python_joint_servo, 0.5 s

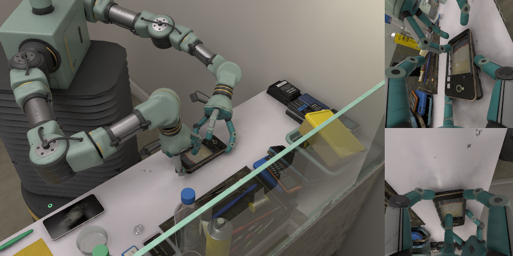R joints 89 64 -79 104 -121 105 91, 502 -346 33, 17 15 -97, -11 99 13, 62, tips 0 -38 141, 34 20 142, -34 20 142. L joints 88 -17 -117 24 -17 69 131, 579 -276 39, -16 -89 -42, -82 36 -45, 103, tips 0 62 146, 50 -29 147, -50 -30 146. Torso joints 148. Camera 597 -1095 905, -6 71 -70, 100 10 1
right.servo_j([1.561, 1.113, -1.384, 1.807, -2.113, 1.832, 1.591])
right.gripper.move(0.062)
right.move_thumb(0.000, -0.038, 0.141)
right.move_index(0.034, 0.020, 0.142)
right.move_middle(-0.034, 0.020, 0.142)
left.servo_j([1.541, -0.289, -2.041, 0.424, -0.303, 1.211, 2.293])
left.gripper.move(0.103)
left.move_thumb(0.000, 0.062, 0.146)
left.move_index(0.050, -0.029, 0.147)
left.move_middle(-0.050, -0.030, 0.146)
torso.move(0.148)

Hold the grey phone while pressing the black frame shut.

right.servo_j([1.618, 0.987, -1.406, 1.697, -2.196, 2.026, 1.947])
right.gripper.move(0.065)
right.move_thumb(0.000, -0.039, 0.142)
right.move_index(0.035, 0.020, 0.143)
right.move_middle(-0.035, 0.020, 0.143)
left.servo_j([1.539, -0.290, -2.041, 0.423, -0.304, 1.209, 2.291])
left.move_thumb(0.000, 0.063, 0.146)
left.move_middle(-0.050, -0.029, 0.146)
